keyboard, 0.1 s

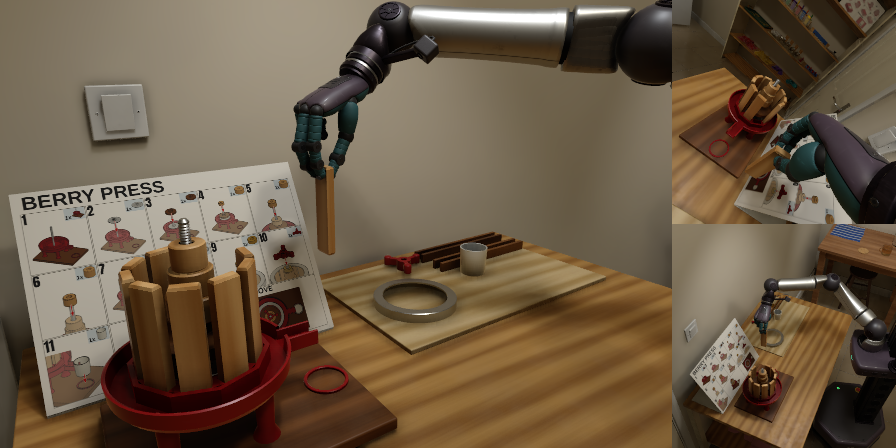R -20 119 664, -12 99 -8, -79 -15 -60, 7, tips 15 36 124, 23 59 125, 7 58 125, -10 42 56, -22 42 51. Base. Camera 402, -1 29 96, 100 3 0

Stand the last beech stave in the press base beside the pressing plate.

> a16 s18 q4 x7
